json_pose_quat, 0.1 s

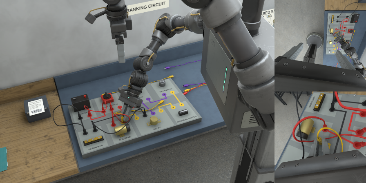R 463 -309 59, 46 45 -77, 69 -72 -1, 12. L 450 -79 590, 0 0 -100, 0 -100 0, 110. Base. Camera 470 828 1135, -6 -78 -63, -99 12 -5
{"right": {"position": [0.463, -0.309, 0.059], "rotation": [0.130, -0.873, -0.347, -0.317], "gripper": 0.012}, "left": {"position": [0.450, -0.079, 0.590], "rotation": [0.002, -1.000, -0.002, 0.001], "gripper": 0.110}, "base": [0.000, 0.000, 0.000]}

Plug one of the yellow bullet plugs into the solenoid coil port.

{"right": {"position": [0.463, -0.309, 0.053], "rotation": [0.129, -0.873, -0.347, -0.317], "gripper": 0.000}, "left": {"position": [0.450, -0.080, 0.590]}}
